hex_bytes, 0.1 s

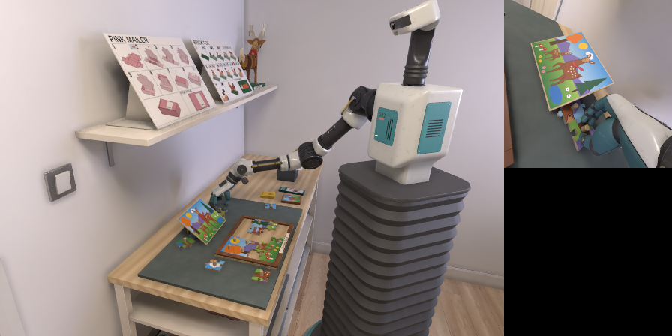R -137 706 1309, -3 100 1, -94 -2 -34, 19, tips 14 30 124, 24 63 126, 6 65 125, -9 40 62, -21 40 56. Base. Camera 742, 0 36 93, 100 -1 0

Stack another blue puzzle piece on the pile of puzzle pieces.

8047FF7DA800800800C968008008008008008008008008008017FA80C800800800800800800
